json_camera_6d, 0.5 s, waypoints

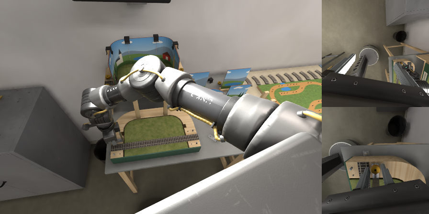R -227 156 748, 0 62 78, -34 -74 58, 31. L -478 145 227, 0 61 79, 21 -77 60, 110. Base. Head -23 52. Camera 766, 0 -62 -79
{"right": {"position": [-0.227, 0.156, 0.748], "rotation": [-0.940, 0.268, -0.213, -0.342, -0.738, 0.582], "gripper": 0.031}, "left": {"position": [-0.478, 0.145, 0.227], "rotation": [-0.979, -0.160, 0.130, 0.206, -0.773, 0.600], "gripper": 0.110}, "base": [0.000, 0.000, 0.000], "head": [-0.403, 0.907]}

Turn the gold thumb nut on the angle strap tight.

{"right": {"position": [-0.226, 0.156, 0.749], "rotation": [-0.623, 0.613, -0.486, -0.782, -0.490, 0.385], "gripper": 0.000}, "left": {"position": [-0.478, 0.145, 0.227], "rotation": [-0.979, -0.160, 0.129, 0.206, -0.773, 0.600], "gripper": 0.110}, "base": [0.000, 0.000, 0.000], "head": [-0.401, 0.907]}
